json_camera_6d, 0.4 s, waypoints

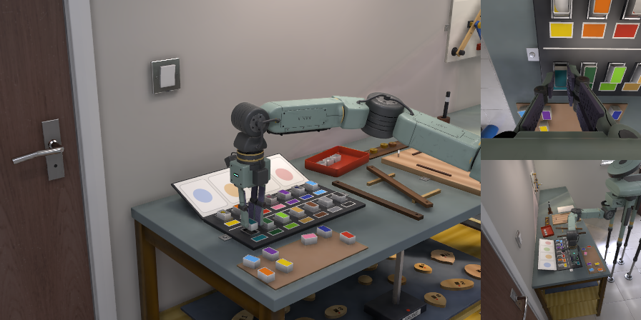R 24 138 1500, 1 94 35, 78 -22 59, 21. Base. Camera 685, -1 -94 -34
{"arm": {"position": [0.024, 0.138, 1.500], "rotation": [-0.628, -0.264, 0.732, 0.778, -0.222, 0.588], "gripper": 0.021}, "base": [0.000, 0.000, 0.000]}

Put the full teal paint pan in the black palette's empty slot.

{"arm": {"position": [0.023, 0.148, 1.504], "rotation": [-0.628, -0.264, 0.732, 0.778, -0.222, 0.588], "gripper": 0.011}, "base": [0.000, 0.000, 0.000]}
